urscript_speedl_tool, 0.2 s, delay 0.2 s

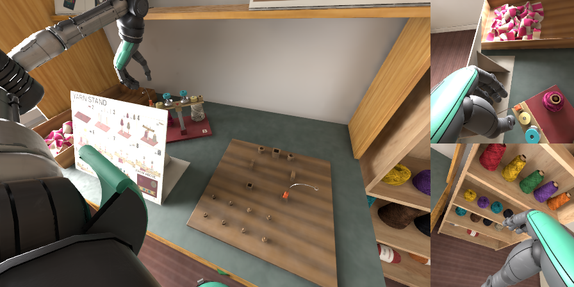R 483 74 -64, 0 100 0, 61 0 79, 96, tips 15 -12 123, 21 106 124, 4 106 125, -13 107 122, -28 104 102. L -267 225 584, 22 95 22, 95 -26 18, 31, tips 15 -24 124, 21 -70 125, 4 -69 126, -12 -70 122, -28 -72 109. Base. Head 37 38. Camera 509, -4 68 73, 100 6 0

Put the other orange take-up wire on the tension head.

speedl(in_tool([0.000, 0.000, 0.000, 0.00, 0.00, 0.00]), a=5) # right
rq_move(0) # right
set_thumb([0.000, 0.000, 0.000]) # right
set_index([0.000, 0.000, 0.000]) # right
set_middle([0.000, 0.000, 0.000]) # right
set_ring([0.000, 0.000, 0.000]) # right
set_little([0.000, 0.000, 0.000]) # right
speedl(in_tool([-0.104, 0.126, -0.055, 0.00, -0.05, 0.26]), a=5) # left
rq_move(188) # left
set_thumb([0.000, -0.001, -0.002]) # left
set_index([0.000, -0.002, 0.000]) # left
set_middle([0.000, 0.000, 0.000]) # left
set_ring([0.000, 0.000, 0.000]) # left
set_little([0.000, 0.000, 0.000]) # left
set_base([0.000, 0.000, 0.00])
set_head([0.00, 0.00])
